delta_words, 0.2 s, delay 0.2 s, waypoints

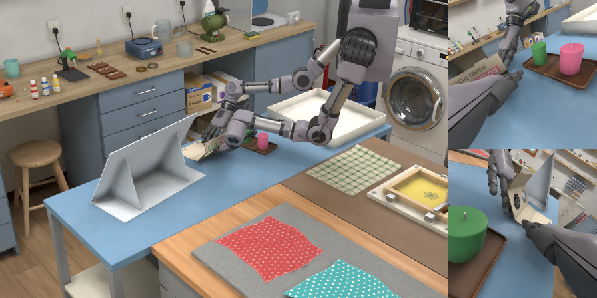R -1 1223 2280, 9 99 -6, -66 2 -75, 31, tips 55 104 74, 30 143 97, 5 156 98, -20 146 96, -44 122 86. L 56 1210 2074, 26 96 7, 48 -7 -87, 30, tips 56 -104 74, 30 -144 97, 5 -153 103, -20 -144 98, -44 -123 85. Base. Camera 1212, 0 49 87, 100 0 0

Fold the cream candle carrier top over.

R right 8 down 8 tipaway 1 ccw 1 tipright 3 close 15t501500501i500501499m500487514r501493508l500500500 L left 7 away 7 ccw 1 close 1t500500500i500501500m500498498r500500499l500500500 B500500500
